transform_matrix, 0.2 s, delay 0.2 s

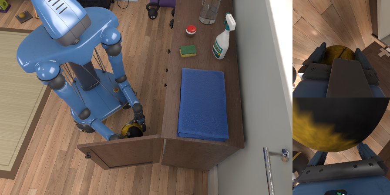R 475 -52 185, -13 27 -95, 99 9 -11, 94. L 468 131 194, 29 -14 -95, 96 2 29, 94. Camera 1007 -163 1836, -39 27 -88, 60 80 -3
right matrix: -0.059 0.990 -0.128 0.475 0.957 0.093 0.275 -0.052 0.284 -0.107 -0.953 0.185; gripper: 0.094
left matrix: 0.023 0.956 0.293 0.468 0.990 0.018 -0.137 0.131 -0.136 0.293 -0.946 0.194; gripper: 0.094

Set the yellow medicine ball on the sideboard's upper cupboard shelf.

right matrix: -0.191 0.981 0.037 0.525 0.925 0.168 0.341 -0.017 0.328 0.099 -0.939 0.275
left matrix: -0.052 0.871 0.488 0.504 0.984 0.129 -0.126 0.148 -0.173 0.473 -0.864 0.286
